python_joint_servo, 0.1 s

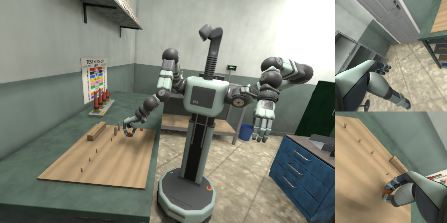R joints 134 -7 10 102 44 -22 68, 511 -266 61, 0 0 -100, 24 -97 0, 9, tips 13 27 104, 20 48 105, 5 49 106, -8 35 48. L joints 152 49 51 110 65 -8 -33, 504 268 242, 0 0 -100, -100 0 0, 81, tips 13 10 103, 18 -89 104, 3 -89 105, -11 -90 102. Torso joints 706. Base. Camera 1077 158 455, -87 -35 -34, -41 91 11
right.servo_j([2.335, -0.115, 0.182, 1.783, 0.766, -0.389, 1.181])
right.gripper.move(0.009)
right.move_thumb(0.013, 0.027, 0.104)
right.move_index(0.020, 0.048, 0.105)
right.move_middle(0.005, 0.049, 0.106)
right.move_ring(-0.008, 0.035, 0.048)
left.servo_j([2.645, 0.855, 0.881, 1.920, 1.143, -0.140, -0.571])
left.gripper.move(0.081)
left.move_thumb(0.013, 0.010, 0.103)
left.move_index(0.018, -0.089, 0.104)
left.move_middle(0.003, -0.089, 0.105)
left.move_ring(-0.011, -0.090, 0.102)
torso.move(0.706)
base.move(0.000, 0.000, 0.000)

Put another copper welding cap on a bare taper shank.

right.servo_j([2.405, -0.021, 0.094, 1.839, 0.732, -0.340, 1.080])
right.gripper.move(0.000)
right.move_thumb(0.014, 0.036, 0.102)
right.move_index(0.019, 0.044, 0.104)
right.move_middle(0.005, 0.043, 0.104)
left.servo_j([2.645, 0.856, 0.881, 1.920, 1.143, -0.140, -0.573])
